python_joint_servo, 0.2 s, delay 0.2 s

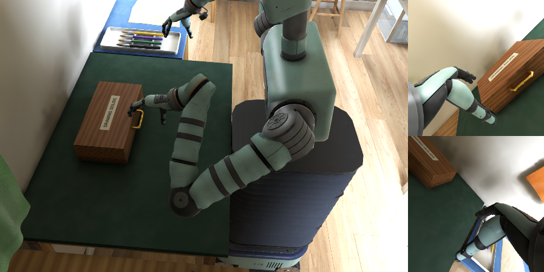R joints 131 117 -119 138 -128 67 -145, 418 -345 976, 0 1 -100, 100 -1 0, 81, tips 12 -11 103, 18 86 105, 3 90 105. L joints 60 35 -38 139 78 -153 128, 466 89 976, 34 -1 -94, -94 2 -34, 81, tips 12 10 103, 18 -89 104, 3 -89 106. Torso joints 187. Base. Camera 299 790 1728, -1 -65 -76, -100 -5 5
right.servo_j([2.289, 2.047, -2.084, 2.415, -2.237, 1.174, -2.527])
right.gripper.move(0.081)
right.move_thumb(0.012, -0.011, 0.103)
right.move_index(0.018, 0.086, 0.105)
right.move_middle(0.003, 0.090, 0.105)
left.servo_j([1.040, 0.604, -0.670, 2.426, 1.361, -2.669, 2.226])
left.gripper.move(0.081)
left.move_thumb(0.012, 0.010, 0.103)
left.move_index(0.018, -0.089, 0.104)
left.move_middle(0.003, -0.089, 0.106)
torso.move(0.187)
base.move(0.000, 0.000, 0.000)

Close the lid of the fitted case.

right.servo_j([2.296, 2.071, -2.070, 2.445, -2.239, 1.206, -2.536])
right.move_thumb(0.012, -0.011, 0.104)
right.move_index(0.018, 0.089, 0.104)
left.servo_j([1.168, 0.921, -0.590, 2.421, 1.761, -2.486, 2.249])
left.move_thumb(0.012, 0.010, 0.104)
left.move_index(0.018, -0.088, 0.105)
